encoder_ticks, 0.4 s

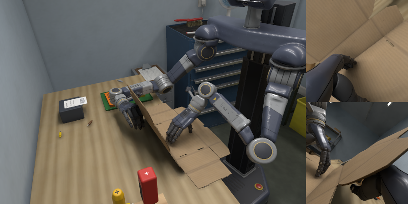R joints 33 51 -42 52 120 -87 -86, 560 -101 877, 5 78 -63, 4 63 78, 10, tips 15 35 124, 21 60 126, 4 60 125, -12 60 122, -27 62 109. L joints 18 48 -76 115 16 -100 61, 416 -5 815, 3 0 -100, -98 17 -3, 96, tips 17 9 123, 21 -106 124, 4 -104 125, -13 -107 122, -28 -104 102. Torso joints 461. Base. Camera 902 572 1480, -44 -72 -54, -83 55 -6
2420,2628,1566,2645,3408,1058,1070,10,15,35,124,21,60,126,4,60,125,-12,60,122,-27,62,109,2248,2597,1179,3353,2233,905,2744,96,17,9,123,21,-106,124,4,-104,125,-13,-107,122,-28,-104,102,461,0,0,2048

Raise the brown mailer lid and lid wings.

2510,2553,1526,2843,3394,1057,1162,10,15,35,124,21,59,125,4,59,125,-12,60,122,-27,62,109,2251,2591,1178,3338,2242,910,2742,96,17,8,123,21,-106,124,3,-105,127,-13,-107,122,-28,-104,102,461,0,0,2048
